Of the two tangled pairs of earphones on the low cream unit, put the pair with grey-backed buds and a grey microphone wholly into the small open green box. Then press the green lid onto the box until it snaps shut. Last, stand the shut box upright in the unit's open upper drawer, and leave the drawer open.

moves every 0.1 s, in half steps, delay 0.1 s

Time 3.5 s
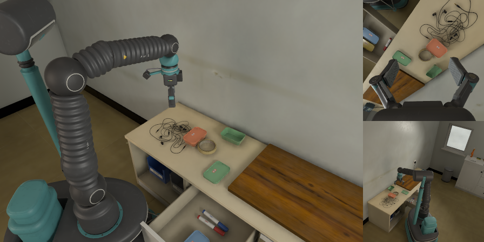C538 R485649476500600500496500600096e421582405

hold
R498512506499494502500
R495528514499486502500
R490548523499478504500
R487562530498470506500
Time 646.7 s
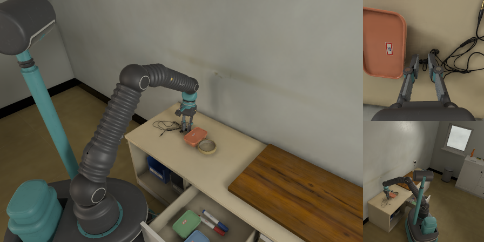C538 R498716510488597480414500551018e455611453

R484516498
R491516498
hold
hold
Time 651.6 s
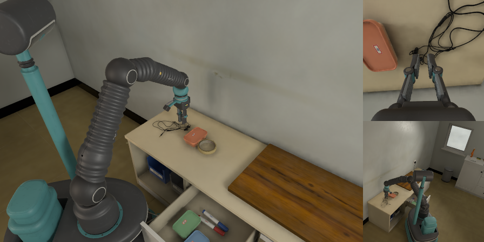C538 R493707517500600500434500575016e446602446

R469500494499538502500
R469500494500536503500
R469502494502536501500
R468504493500536500500
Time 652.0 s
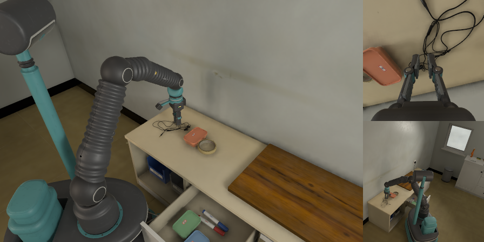C538 R486707516500600500457500590016e443600445

R465510493500536500500
R463516492500534500500
R465518493500528500500
R471518495500520500500
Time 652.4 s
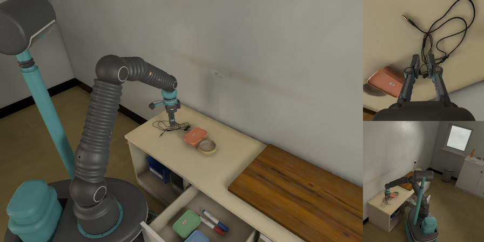C538 R479709514500600500481500598016e440598444

R482512497
hold
hold
hold
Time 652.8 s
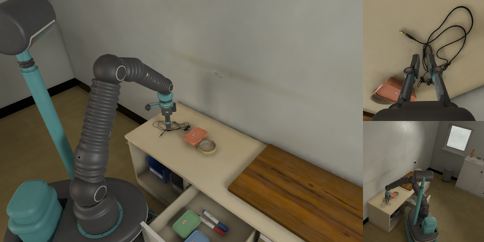C538 R475712514500600500490500600016e438597444

R500512500500504500497
R497522500500508500500
R497518500
R500504500500502500500
R500500500
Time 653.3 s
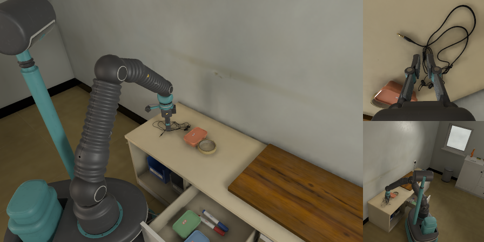C538 R475715514500600500494500600013e439598445

hold
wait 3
R500502500
R500514500
R500524500
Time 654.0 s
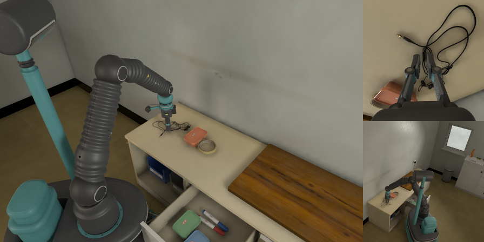C538 R475716514500600500494500600013e439599446

R500520500
hold
hold
R501502498500500500487
